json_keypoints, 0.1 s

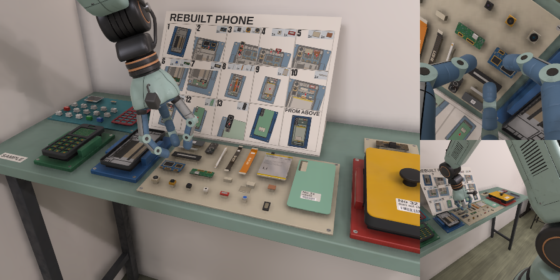R 472 -23 61, 3 -31 -95, -7 95 -31, 35, tips 0 -26 147, 22 13 147, -22 12 147. Camera -39 -345 397, 79 38 -48, 42 -91 -2
{"arm": {"points": [469.5, 14.0, 174.8, 474.5, -48.8, 69.0, 470.5, 3.2, 52.2], "thumb": [0.0, -25.6, 146.5], "index": [22.0, 12.7, 147.0], "middle": [-22.0, 12.2, 147.0]}}

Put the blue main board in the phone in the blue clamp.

{"arm": {"points": [469.4, 13.9, 168.8, 474.5, -49.1, 63.1, 470.5, 3.5, 46.1], "thumb": [0.0, -25.8, 146.6], "index": [22.3, 13.0, 147.1], "middle": [-22.4, 12.2, 147.1]}}
